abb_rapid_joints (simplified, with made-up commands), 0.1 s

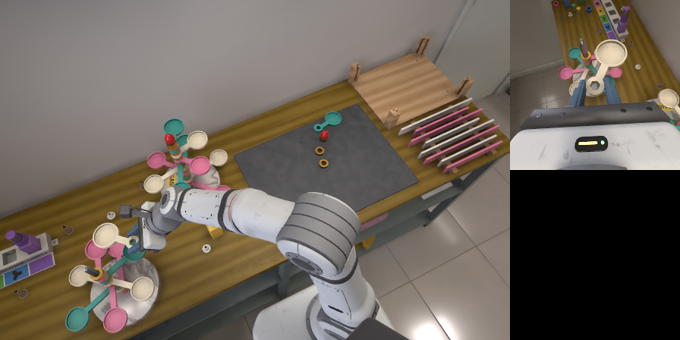R joints -36 12 120 69 30 82, 434 401 330, 16 69 -71, 98 -22 0, 33. Torso joints 611. Base. Camera 33 199 1193, 46 -17 -87, -42 -91 -5
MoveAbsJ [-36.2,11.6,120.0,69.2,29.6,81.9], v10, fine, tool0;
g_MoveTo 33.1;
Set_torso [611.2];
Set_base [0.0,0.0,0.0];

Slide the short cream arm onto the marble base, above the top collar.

MoveAbsJ [-41.9,15.6,112.3,63.8,27.5,91.5], v400, fine, tool0;
g_MoveTo 28.2;
